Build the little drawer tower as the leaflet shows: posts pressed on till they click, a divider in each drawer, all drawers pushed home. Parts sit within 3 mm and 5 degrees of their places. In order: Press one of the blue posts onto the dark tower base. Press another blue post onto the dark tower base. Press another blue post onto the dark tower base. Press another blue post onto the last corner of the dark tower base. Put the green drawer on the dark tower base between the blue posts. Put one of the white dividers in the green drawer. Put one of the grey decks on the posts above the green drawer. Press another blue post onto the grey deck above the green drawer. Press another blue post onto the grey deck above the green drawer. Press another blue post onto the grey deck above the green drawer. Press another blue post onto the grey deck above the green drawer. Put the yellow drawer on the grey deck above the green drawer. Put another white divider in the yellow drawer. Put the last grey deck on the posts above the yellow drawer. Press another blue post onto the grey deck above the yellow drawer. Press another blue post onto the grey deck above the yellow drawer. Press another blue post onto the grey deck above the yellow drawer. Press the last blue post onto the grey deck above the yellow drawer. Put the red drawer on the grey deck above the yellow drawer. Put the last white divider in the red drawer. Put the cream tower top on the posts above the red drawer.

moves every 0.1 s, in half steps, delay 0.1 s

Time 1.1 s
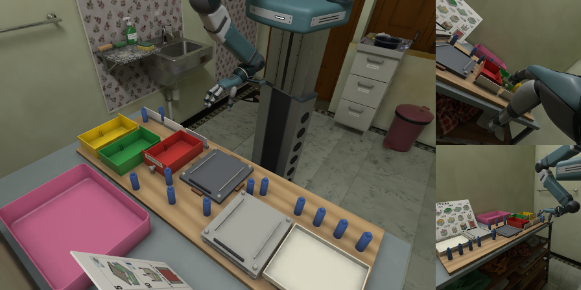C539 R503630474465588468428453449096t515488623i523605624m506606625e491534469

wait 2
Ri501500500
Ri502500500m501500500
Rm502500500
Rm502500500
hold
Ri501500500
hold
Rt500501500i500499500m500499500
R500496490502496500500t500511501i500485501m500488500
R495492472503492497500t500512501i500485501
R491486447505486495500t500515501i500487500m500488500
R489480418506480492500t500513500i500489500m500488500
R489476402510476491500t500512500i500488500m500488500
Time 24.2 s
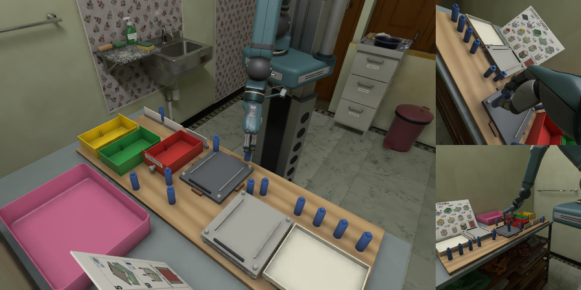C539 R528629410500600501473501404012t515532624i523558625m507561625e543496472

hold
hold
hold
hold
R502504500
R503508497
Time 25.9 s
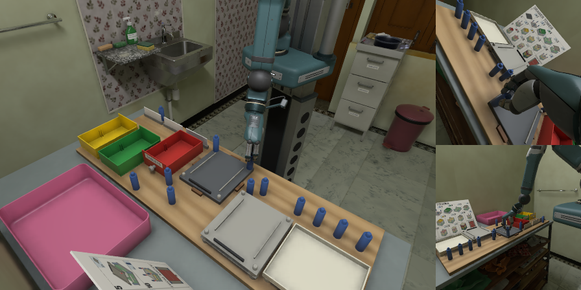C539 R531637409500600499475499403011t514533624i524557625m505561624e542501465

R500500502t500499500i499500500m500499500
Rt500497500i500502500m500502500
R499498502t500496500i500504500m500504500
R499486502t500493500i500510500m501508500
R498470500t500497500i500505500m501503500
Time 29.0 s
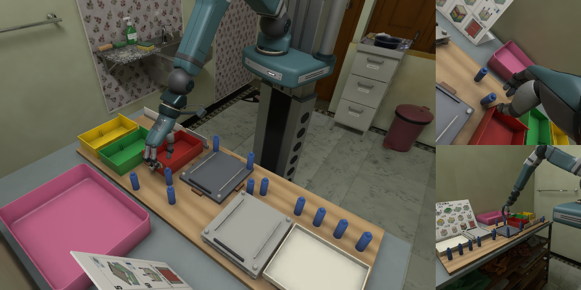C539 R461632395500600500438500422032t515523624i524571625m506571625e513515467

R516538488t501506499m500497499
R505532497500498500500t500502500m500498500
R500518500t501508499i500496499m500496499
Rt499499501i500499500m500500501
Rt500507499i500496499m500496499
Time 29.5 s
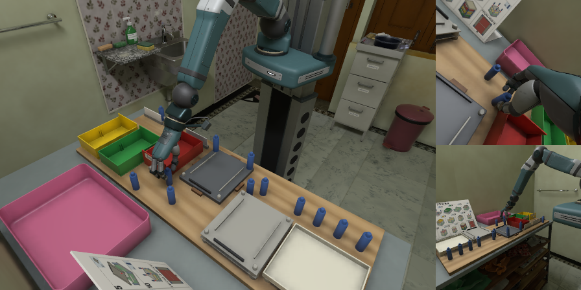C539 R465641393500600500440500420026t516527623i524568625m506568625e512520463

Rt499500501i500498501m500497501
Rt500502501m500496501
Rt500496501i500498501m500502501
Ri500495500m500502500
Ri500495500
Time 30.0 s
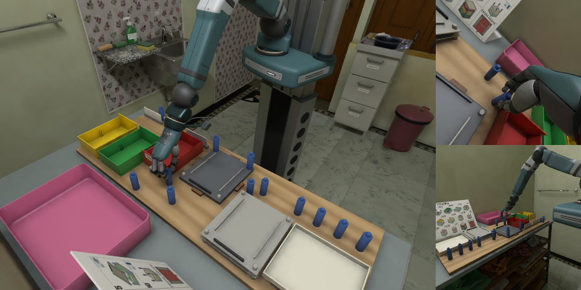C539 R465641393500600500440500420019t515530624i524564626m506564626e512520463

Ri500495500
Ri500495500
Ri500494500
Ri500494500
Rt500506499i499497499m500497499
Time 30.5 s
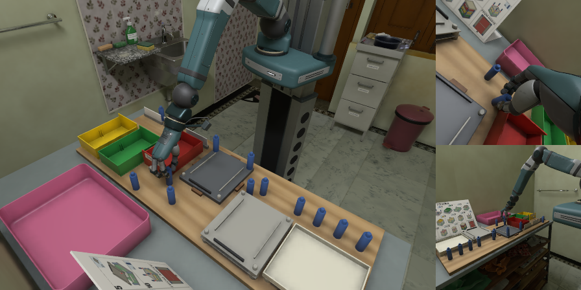C539 R465641393500600500440500420019t515527624i524557626m506566625e512520463

Rt501515496i499495497m500494497
Rt502517496i498495497m500493498
Rt502515496i498492497m500494498
Rt502515496i498490497m499493498
Rt503518494i498488495m499491496
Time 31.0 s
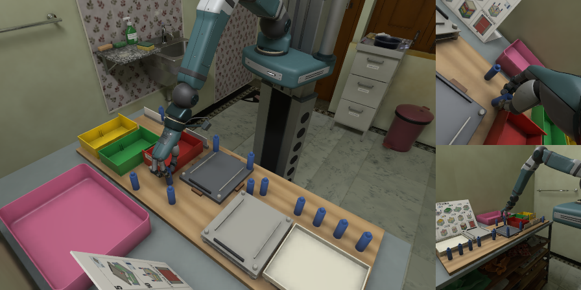C539 R465641393500600500440500420012t515532624i524556625m506563624e512520463

Rt503519493m499491496
Rt503520493i497489496m500489496
R500496500i497491496
R500480500
R500460500
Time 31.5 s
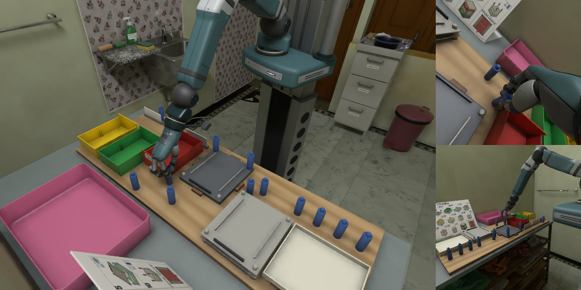C539 R465641393500600500440500420010t515533623i524553625m506563624e513520463

R500436500
R502422500
R512432497500498500500
R524454490500496500500
R541480482502492500500
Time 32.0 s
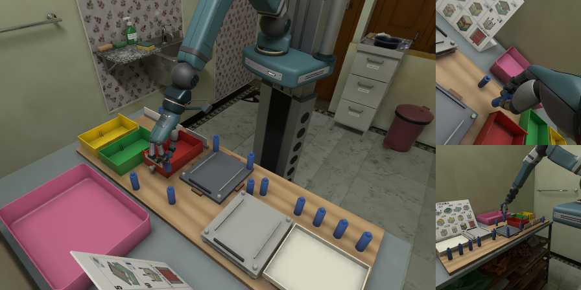C539 R465626393500600500440500420010t515533624i523553625m506562625e517510468

R559502473502488500500
R578514465500484500500
R593518459500482500500
R603520457500480500500
R601520457500480500500i498491497m500488495
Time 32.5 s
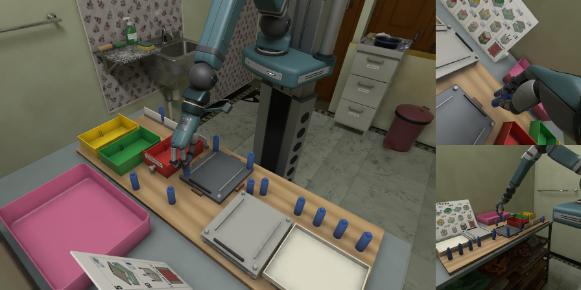C539 R483625385500600500451500413010t515533624i523553625m506562625e524509465

R588518463500484500500
R573516470500486498500t504523492i498490496m499487494
R549522480t504522492
R526526488498496500500t503520493i497492496m499488494
R511518495
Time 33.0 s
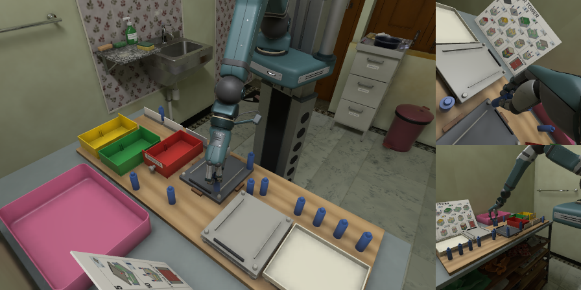C539 R504630377500600501463501407009t515533624i524552625m505562625e532512459

hold
R502500500500500500500
hold
hold
hold
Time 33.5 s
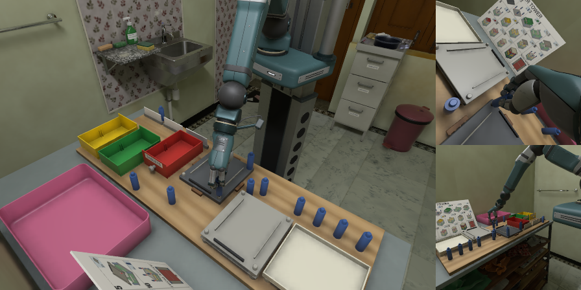C539 R505633376500600500464500407009t515533624i523553625m505562624e532513457

R502500501
R504504501
R504512499500498500500
R502520500
R500520500
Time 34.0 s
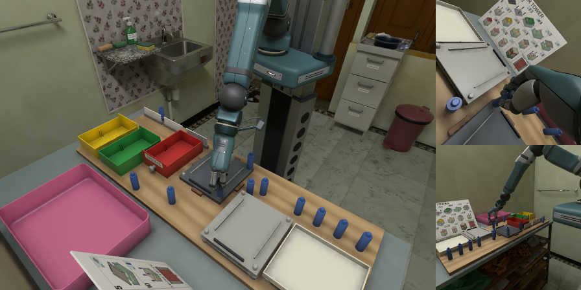C539 R506634376500600500465500406009t515533624i523553625m505562624e532514457

R498518500
R498518500
R500516500
R500516502t502522491i498490496m501487494
Rt503525490i498489496m501486494
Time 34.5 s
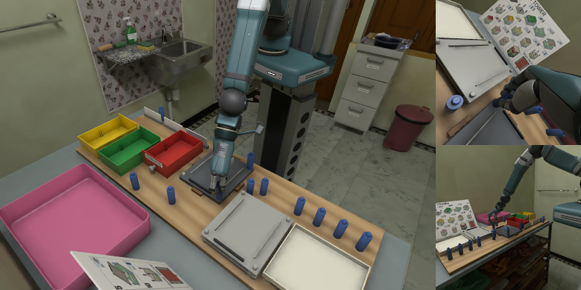C539 R506638376499600500465499406009t515533624i523553625m505562624e532516455

Rt503528488i498488495m500484493
hold
R500514502t502522492i497491496m499488495
R500506502t500507498i499498499m501496499
R500500502t500498500i500502500m501501500
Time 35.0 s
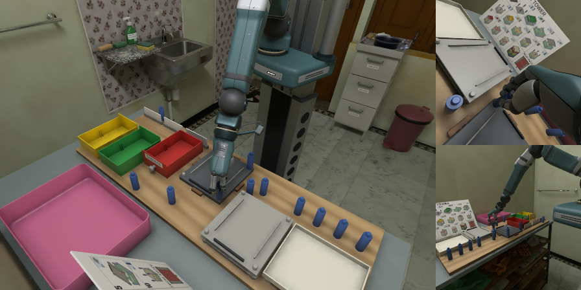C539 R505638376499600500465499406009t515533623i524552624m505562624e532516455

R500500500t500497500i500503500m501503500
R500496500t500495500i500505500m500504500
R500480500t500491500i500517500m500510500
R500464502t500493501i500515501m500508501
R496458507500502500500i500512501m500504501
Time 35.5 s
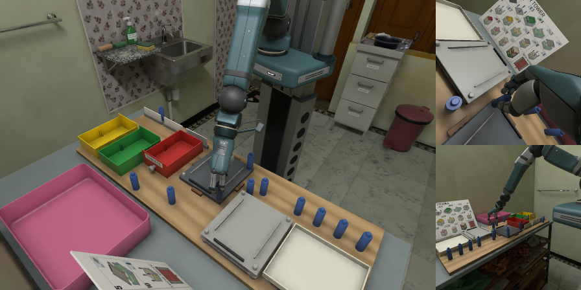C539 R505635376500600500465500406026t515525624i524563625m506570624e532515456

R488460517500504500500m500499501
R473472533502508500500
R459488551502510500500
R446498568500514500500
R437500581500518500500
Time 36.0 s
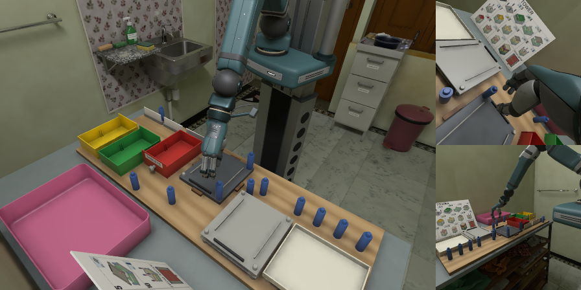C539 R499628385500600500459500409033t515523625i524571626m506571625e531508463

R432500586500520500500
R431502589500520500500
R429502589502520500500
R429502589502522500500
R427502591500522500500
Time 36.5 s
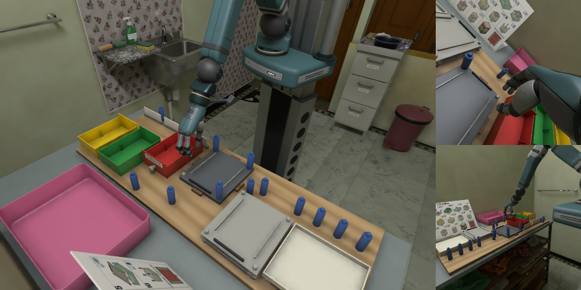C539 R481628408500600500442500418033t515523625i524571626m506571625e524502472

R429502591500522502500
R429500589500522500500
R429500591502524500500
R427502591502524500500
R427502591500524502500
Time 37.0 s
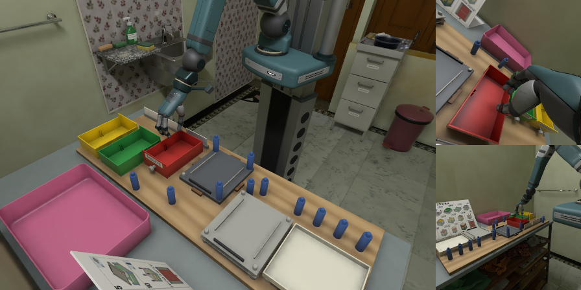C539 R463628431500600500426500433033t515523625i524571626m506571625e516500483

R429502591500524502500
R429500591500524500500
R430500593502524500500
R430502593500524500500
R430502593500524502500
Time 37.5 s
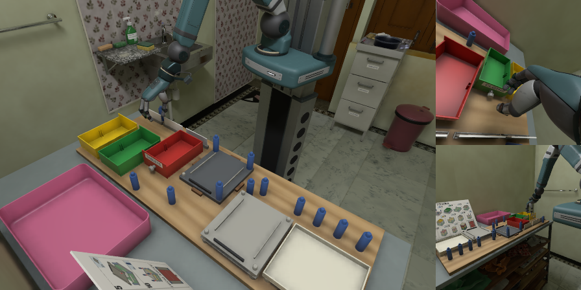C539 R444628455500600500412500452033t515523625i524571626m506571625e508500493

R430502593500522502500
R430500593502522500500
R429500591500522500500
R430502593500522502500
R432502592500520502500
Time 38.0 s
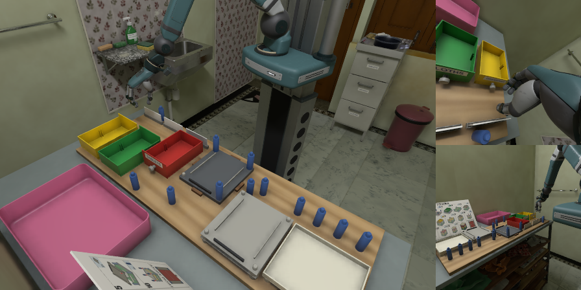C539 R426629479500600500404500472033t515523625i524571626m506571625e500503503

R432500592500520500500
R434500592500520500500
R432500592500518502500
R432502592500518502500
R433502590500516500500
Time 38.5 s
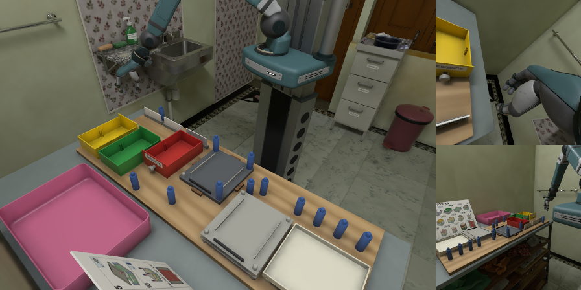C539 R407629503500600500400500490033t515523625i524571626m506571625e493508514

R433500590500516500500
R433500590500516502500
R434502592500514502500
R435502590500514502500
R435500590500514502500
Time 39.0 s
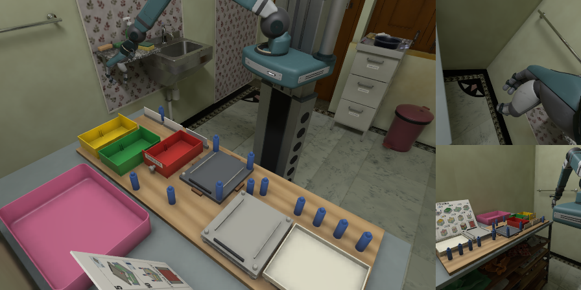C539 R389630526500600500400500505033t515523625i524571626m506571625e485518524

R435500590500512502500
R438500585500512500500
R452502565500508500500
R467500543500506502500
R485498522
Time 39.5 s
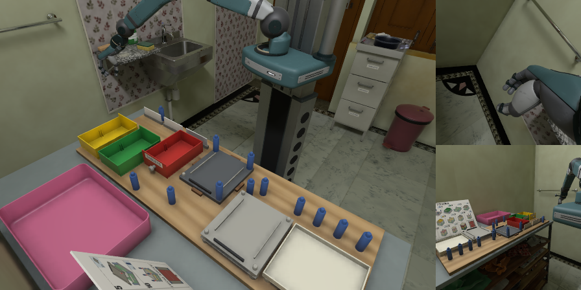C539 R374630546501600500401501515033t515523625i524571626m506571625e478533533

R496500507
R500500502
hold
hold
hold
hold
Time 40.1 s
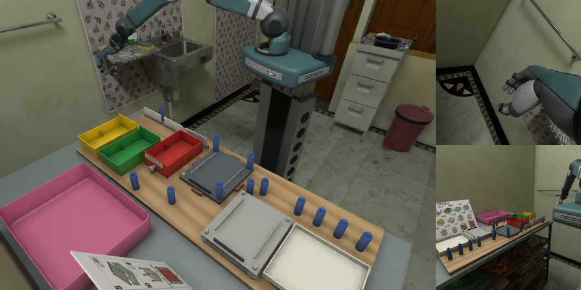C539 R372630549500600500401500517033t515523625i524571626m506571625e477535534

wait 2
B500500501
B500500505
B501500511
B502500518
B502500524
R500500498 B502500529
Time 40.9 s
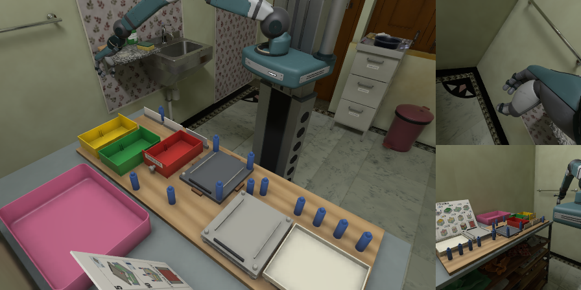C539 R371630541500600500401500513033t515523625i524571626m506571625e477535532

B502500534
B503500540
B503500545
R500500498 B504500550
B504500554
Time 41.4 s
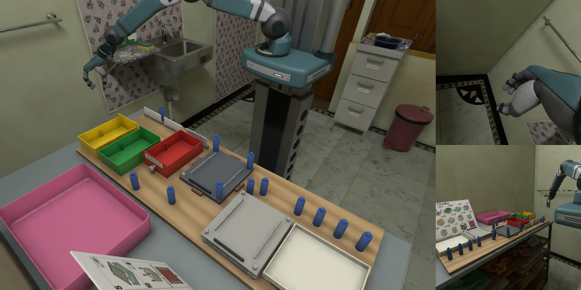C539 R370630510500600500400500498033t515523625i524571626m506571625e477535518

R501500498 B504500559
B505500563
B505500567
B505500570
B506500574
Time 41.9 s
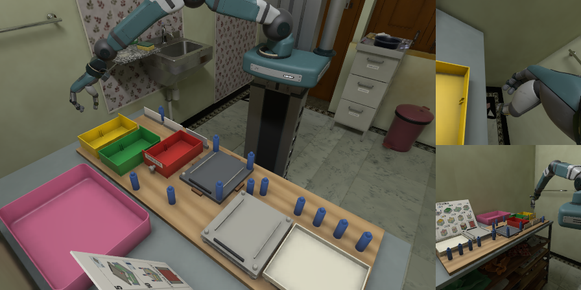C539 R379630462500600500403500475033t515523625i524571626m506571625e480535496

B506500577
B506500579
B506500581
R502500500 B506500583
R501500498 B506500585
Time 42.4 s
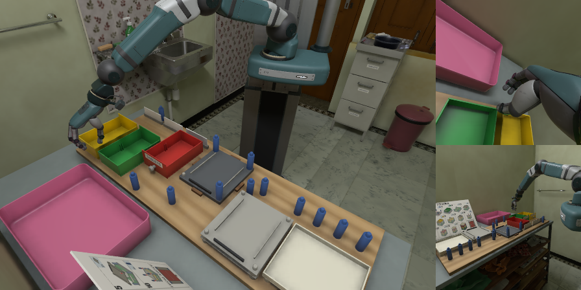C539 R401630413500600500413500450033t515523625i524571626m506571625e491535469

B507500586
B507500586
B507500586
B507500586
B506500586
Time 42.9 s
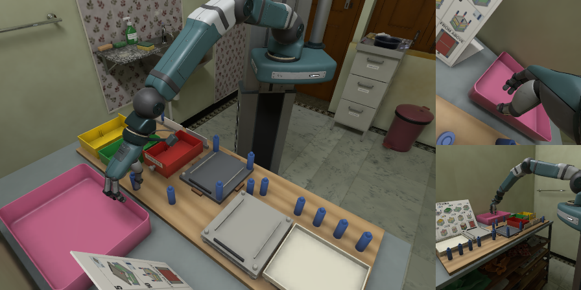C539 R450630359500600500436500423033t515523625i524571626m506571625e512535445

B506500584
B506500583
B507500581
B506500579
R500500500 B506500575
